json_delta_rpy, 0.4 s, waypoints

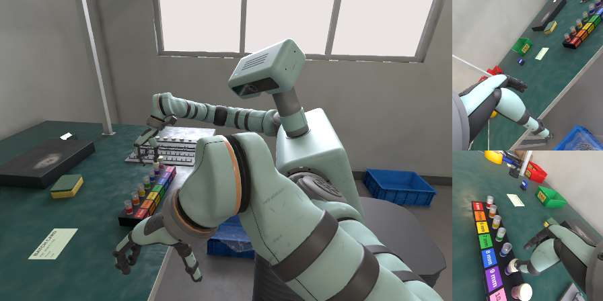R 620 -25 89, -22 15 -96, 76 64 -7, 16, tips 13 19 104, 13 59 106, 5 37 62. L 354 434 194, 0 0 -100, -100 0 0, 81, tips 13 10 103, 18 -89 104, 3 -90 105. Base. Camera 224 648 494, 17 -88 -44, -98 -19 1

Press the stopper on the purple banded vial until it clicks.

{"right": {"position": {"x": 0.5, "y": 1.7, "z": 6.3}, "rotation": {"roll": 0.5, "pitch": -0.5, "yaw": 0.0}, "thumb": {"thumb_x": -2.0, "thumb_y": 0.0, "thumb_z": 2.0}, "index": {"index_x": 0.0, "index_y": -0.6, "index_z": 0.0}, "middle": {"middle_x": -0.1, "middle_y": 0.4, "middle_z": -1.7}}, "left": {"position": {"x": 1.6, "y": 0.4, "z": -0.1}}, "base": {"forward": -0.1, "left": 0.1, "turn_left": 0.0}}
